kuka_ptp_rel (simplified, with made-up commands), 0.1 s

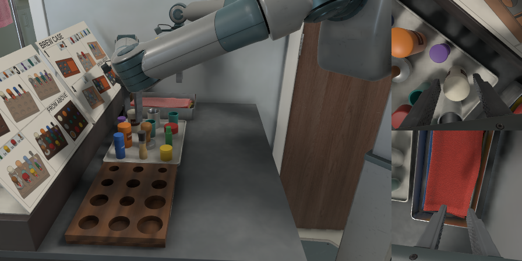R joints 78 -12 -87 35 79 -83 -2, 733 103 143, 0 0 -100, 75 -66 0, 39. L joints 55 42 -60 78 64 -89 -57, 667 369 66, 0 0 -100, 100 7 0, 63. Torso joints 794. Base. Camera -319 894 571, 68 -57 -46, -64 -77 1

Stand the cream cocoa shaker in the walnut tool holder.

L: PTP_REL {A1 -0.15, A2 -0.10, A3 -0.03, A4 -0.24, A5 -0.11, A6 0.24, A7 -0.12}
